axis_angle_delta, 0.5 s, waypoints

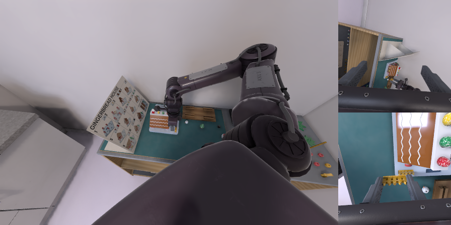R 382 -285 126, 0 0 -100, 74 -68 0, 47. L 261 439 365, 66 -56 -50, 45 -23 86, 110. Base. Head -38 52. Camera 110 -46 717, 49 -38 -79, -61 -79 0

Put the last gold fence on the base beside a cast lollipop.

right position: 5.8 -9.1 -3.4; rotation: -0.07 -0.07 -0.99 1.6; gripper: 3.7
left position: 0.1 0.0 0.0
base: 0.0 0.0 0.0
